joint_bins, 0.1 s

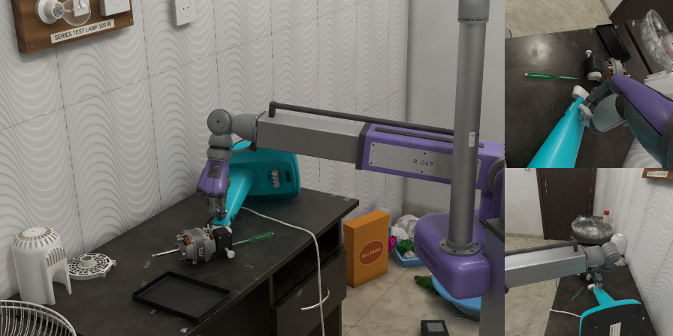R joints -61 96 240 21 -93 -93, 347 655 69, 28 -4 -96, -87 42 -27, 11, tips 15 35 122, 24 61 122, 5 59 123, -8 28 66, -17 31 57. Torso joints 468. Camera -1461 875 898, 92 -16 -37, -19 -98 -5

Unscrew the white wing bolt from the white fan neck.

127 130 120 126 138 144 30 128 128 128 128 128 128 128 128 128 128 128 128 128 128 128 128
